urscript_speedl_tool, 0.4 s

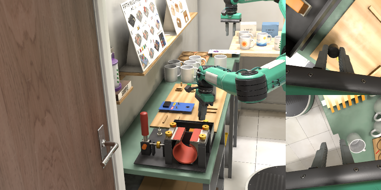R 484 564 2160, 0 100 1, -89 0 46, 28. L 219 780 1530, -14 99 -3, -22 0 98, 23. Base. Camera 849, -3 39 92, 100 7 0

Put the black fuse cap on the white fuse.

speedl(in_tool([0.000, 0.000, 0.000, 0.00, 0.00, 0.00]), a=5) # right
rq_move(191) # right
speedl(in_tool([0.015, -0.001, -0.015, 0.00, 0.00, 0.00]), a=5) # left
rq_move(255) # left
set_base([0.000, 0.000, 0.000])
